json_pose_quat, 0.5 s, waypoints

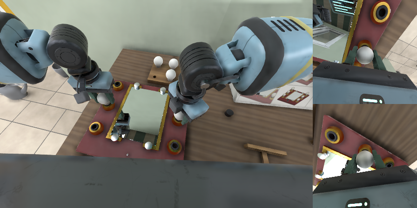R 385 -73 869, 1 0 -100, -85 -53 -1, 43. L 438 203 870, 0 0 -100, 2 100 0, 43. Base. Camera 202 3 1234, 52 2 -85, 4 -100 0
{"right": {"position": [0.385, -0.073, 0.869], "rotation": [0.002, -0.874, 0.485, -0.002], "gripper": 0.043}, "left": {"position": [0.438, 0.203, 0.870], "rotation": [0.000, -0.012, -1.000, -0.001], "gripper": 0.043}, "base": [0.000, 0.000, 0.000]}

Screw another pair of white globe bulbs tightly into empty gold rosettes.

{"right": {"position": [0.385, -0.073, 0.872], "gripper": 0.057}, "left": {"position": [0.438, 0.201, 0.874], "rotation": [-0.001, -0.018, -1.000, 0.000], "gripper": 0.057}, "base": [-0.001, 0.000, -0.001]}
